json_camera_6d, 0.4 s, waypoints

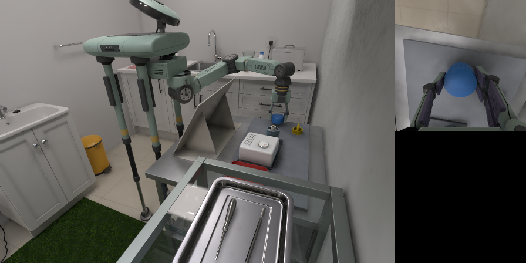R 422 -72 1094, 6 87 48, 96 9 -28, 58. Base. Camera 544, -6 -88 -48
{"arm": {"position": [0.422, -0.072, 1.094], "rotation": [0.287, -0.479, 0.830, 0.956, 0.090, -0.278], "gripper": 0.058}, "base": [0.000, 0.000, 0.000]}

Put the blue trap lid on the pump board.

{"arm": {"position": [0.423, -0.054, 1.104], "rotation": [0.285, -0.479, 0.830, 0.957, 0.090, -0.276], "gripper": 0.048}, "base": [0.000, 0.000, 0.000]}
